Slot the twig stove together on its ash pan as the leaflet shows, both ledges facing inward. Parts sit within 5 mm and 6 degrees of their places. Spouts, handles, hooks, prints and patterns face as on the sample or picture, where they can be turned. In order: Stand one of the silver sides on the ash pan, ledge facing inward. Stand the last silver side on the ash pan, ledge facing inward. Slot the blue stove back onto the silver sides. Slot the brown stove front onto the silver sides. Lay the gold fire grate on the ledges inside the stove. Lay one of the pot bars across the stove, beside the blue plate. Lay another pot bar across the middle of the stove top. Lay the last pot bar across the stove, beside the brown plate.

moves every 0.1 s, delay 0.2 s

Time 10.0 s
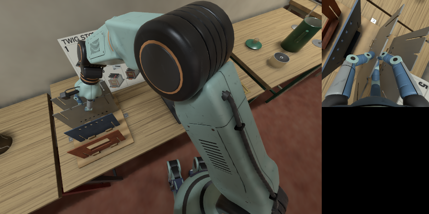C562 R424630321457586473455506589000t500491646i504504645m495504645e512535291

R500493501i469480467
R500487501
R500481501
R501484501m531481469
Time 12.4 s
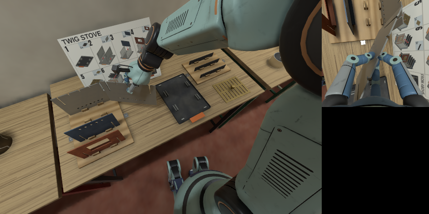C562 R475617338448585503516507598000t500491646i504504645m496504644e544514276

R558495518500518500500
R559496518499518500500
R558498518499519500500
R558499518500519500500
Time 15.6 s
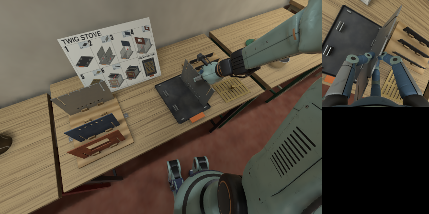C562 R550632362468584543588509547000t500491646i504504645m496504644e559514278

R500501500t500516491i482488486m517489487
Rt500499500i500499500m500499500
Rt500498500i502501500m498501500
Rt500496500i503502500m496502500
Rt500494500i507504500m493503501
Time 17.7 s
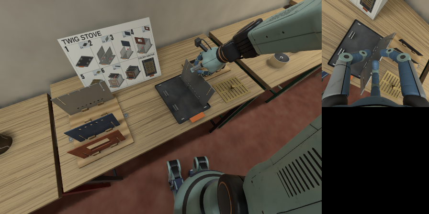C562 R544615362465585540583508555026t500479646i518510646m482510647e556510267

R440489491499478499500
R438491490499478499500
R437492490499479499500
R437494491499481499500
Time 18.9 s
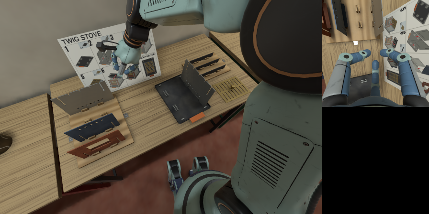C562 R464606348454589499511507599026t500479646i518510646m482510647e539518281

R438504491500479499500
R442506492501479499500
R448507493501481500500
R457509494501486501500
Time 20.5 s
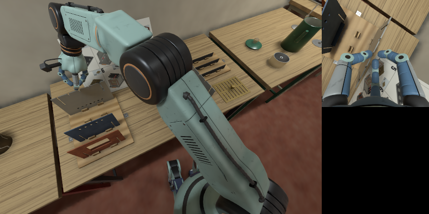C562 R415616339465590476455506589016t500483645i513508645m487508645e503549298

R501524499t500505498i494496497m506496497
R501521499t500510495i487493492m513492492
R500514499t500508496i490494495m510494495
R500509499t500503499i496498499m503498499
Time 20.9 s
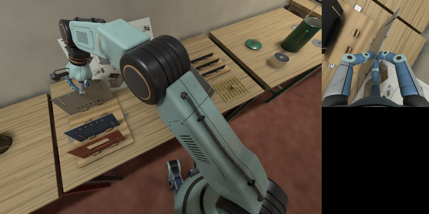C562 R415627339465590476455506589003t500488644i507504642m493504642e502551298

Rt500505498i493496497m506496497
Rt500514492i483490487m516490487
Rt500523484i472484474m526484475
Rt500523484m526484475
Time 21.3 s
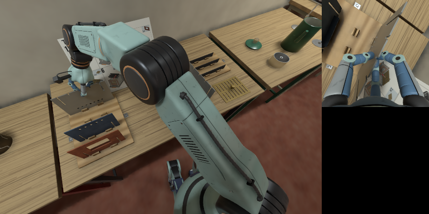C562 R415630339464590476455506589001t500489643i507504643m495504642e502552299

Rt500523485i474484475m525484476
R500498500
R500494500
R500488500t500520487i475485478m523485479
R499483501t500521486i475484477m525484478
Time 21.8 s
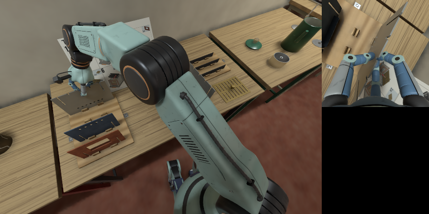C562 R415630338465590476455506589000t500491643i505504642m496504641e502552299

R500484501t500523484i474484474m525484475
R501489500i473483474m526483475
R500493500
hold
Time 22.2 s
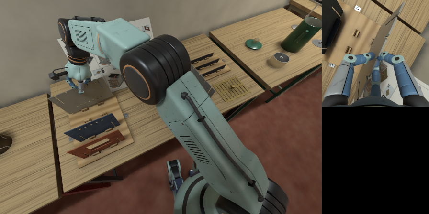C562 R415625339465590476455506589000t500490643i505503642m496504641e502551298

Rt500524484
hold
R502497500
R505496500500502500500
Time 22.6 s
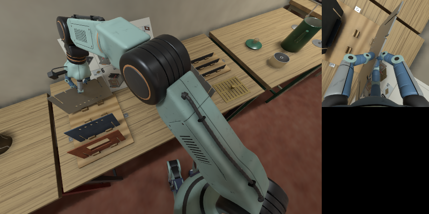C562 R415624339465590476455506589000t500490643i505503643m497503641e502551298

R509494501500504500500i472484473
R517492501499507500500
R526491501499511500500
R535490501500516500500
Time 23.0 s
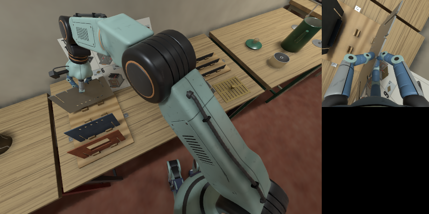C562 R417624339464590477458506590000t500490644i505503643m497504641e504548297

R542490501500520500500t500524483
R552488502500523501500
R559488502500526501500
R562490502499526500500
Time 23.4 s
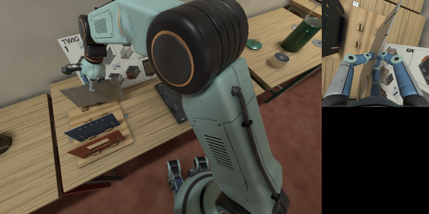C562 R433620340458590488484506599000t500490644i505503643m497504642e516534293

R563492502499525499500
R564492502500525500500
R564493502500524500500
R564494502500524500500
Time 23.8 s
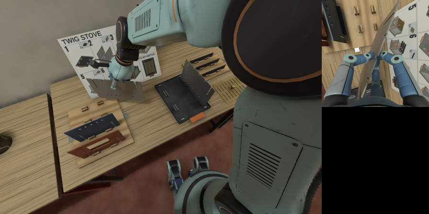C562 R461617342456590505523506597000t500490644i505503643m498504642e535519282

R564496503500525499500
R563498503500526499500
R561499503500526500500
R555501502500525500500
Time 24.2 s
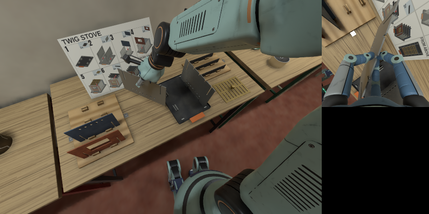C562 R489615343460589521558506581000t500490644i506502643m497503642e549511269

R548504502500523499500
R540507502500519499500
R532509502500515500500
R521512502500509500500
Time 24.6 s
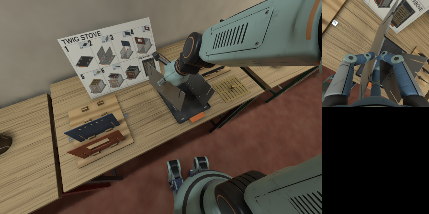C562 R512617345470589535583506555000t500490644i506503643m497504642e555508258

R512513502500504499500
R505511501500502499500
R502506500
hold
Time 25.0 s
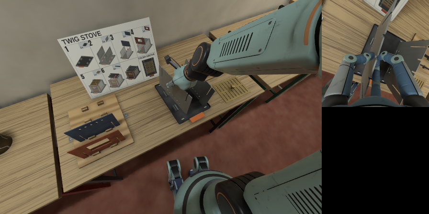C562 R520623345475589538589506545000t500490644i505503643m498504641e555508259

hold
hold
R500498499500501501500i471485472
R500499499499502502500
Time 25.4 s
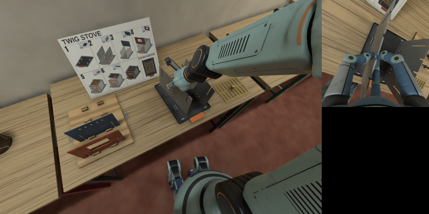C562 R521624345475589538589506544000t500490644i506502643m497504641e554508260

R500499499499504504500
R500500499499505505500
R501500499500505505500
R501500499500504504500
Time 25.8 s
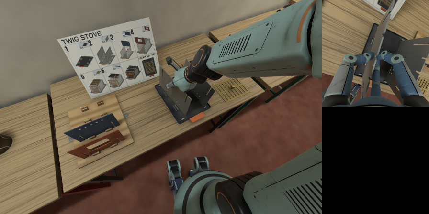C562 R520624345473588538591510540000t500490644i506502643m497504641e554508261

hold
hold
hold
R501499499500501500500
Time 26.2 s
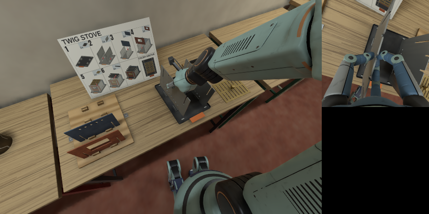C562 R520625345471587539592514536000t500490644i506502643m497504641e554508261

R501500499500502500500
R500500499
R500501499500501500500
R500503499
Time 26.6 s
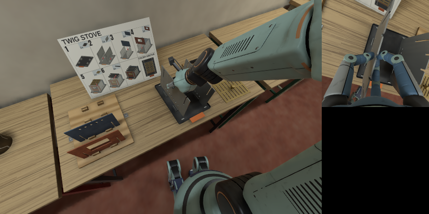C562 R521625345472587540593514534000t500490644i506502643m497504641e554508261

R500504499
R500506499
R500507499
R500507499
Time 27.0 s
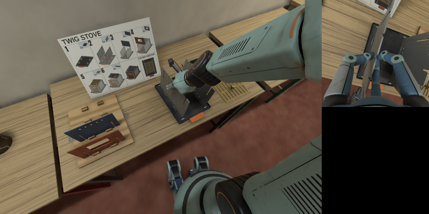C562 R520627345472587540593514534000t500490644i506502643m498504641e554509262

R500507499
hold
hold
hold
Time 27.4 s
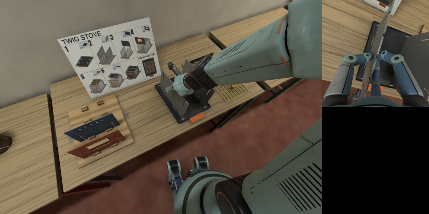C562 R520631345472588540593514534000t500490644i506502643m498504641e553509265

R500501500t500513493i484491488m514491489
Rt500501500i499500500m501500500
Rt500498500i501501500m498501500
Rt500496500i503502500m496501500
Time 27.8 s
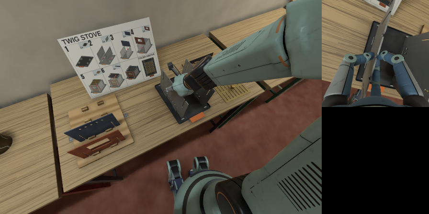C562 R520632345472587540593514534000t500490644i506503643m498504641e553510266

Rt500493500i506504500m492503501
R500500500t500491501i507505501m490503503
Rt500494502i507505502m490504504
Ri505503502m492502503
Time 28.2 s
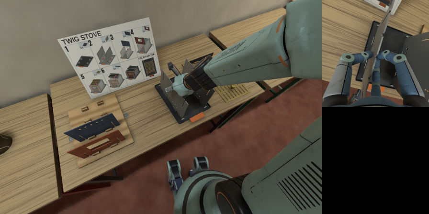C562 R520632345472587540593514534007t500485644i510505644m494506642e553510266

hold
Ri502501501m497501501
hold
hold
R501494500
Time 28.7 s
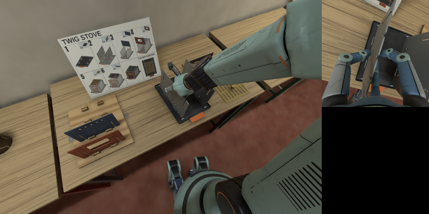C562 R520632345472587540593514534024t500479646i517510646m483510646e553510266

R502486501
R503476501
R503470501
R501472501500499499500
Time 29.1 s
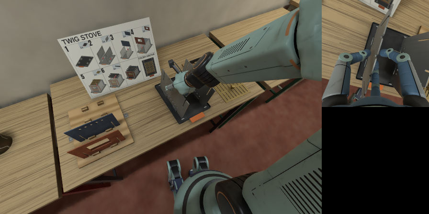C562 R521627345472587540593514534025t500479646i518510647m482511646e554509263

R496479498499497499500
R487484495497492498500
R478486491495487497500
R471488488493483496500
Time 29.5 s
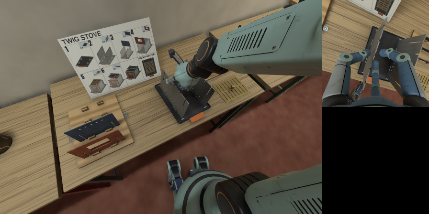C562 R520616345472588538592513537025t500479646i518510647m482511646e556507255

R464490484492478495500
R456491481491473493500
R449491478491470491500
R443493476492469490500
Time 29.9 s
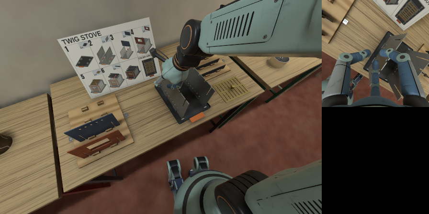C562 R506611338471593520578512561025t500479646i518510647m482511646e555507256

R440495474493470489500
R439497473494470489500
R438499472495469488500
R438501471497469488500
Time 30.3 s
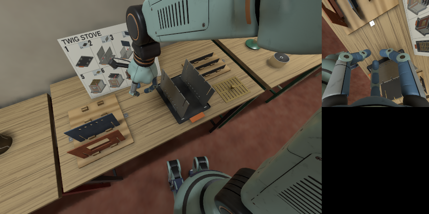C562 R482608326483599499546509589025t500479646i518510647m482511646e548510267

R439503472499469488500
R443505473501469488500
R448507475502470488500
R455509478503473489500
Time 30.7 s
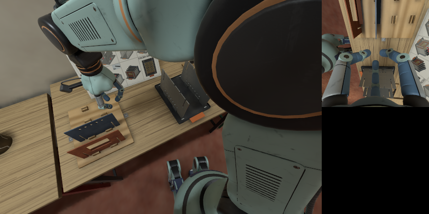C562 R456609314506600493501507600025t500479646i518510647m482511646e527518275

R462511482503477491500
R470512485503483494500
R477513489502487496500
R486513493502492498500
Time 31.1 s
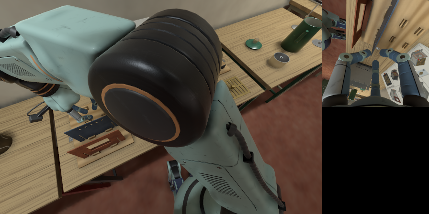C562 R439612306522598502468506594025t500479646i518510647m482511646e505530275

R493511497501496500500
R498506499
R500503500500500500500
hold
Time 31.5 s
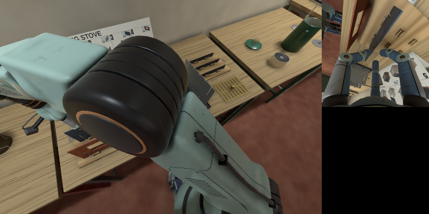C562 R432617303525597508455505589025t500479646i518510647m482511646e498535273

hold
R500504500t500504500i497498500m503498500
R500510499t500507498i490495496m509494496
R500516499t500503500i497498500m503498500
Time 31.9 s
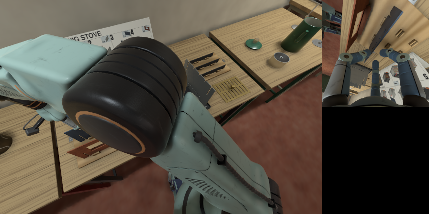C562 R432618303525597508455505589025t500479646i518510647m483511646e497535273

R500520499t500509496i488493494m512493494
R500522499t500498501i502501501m498501501
R500521499t500508497i490494495m509494495
R500517499t500496503i507504504m494503504
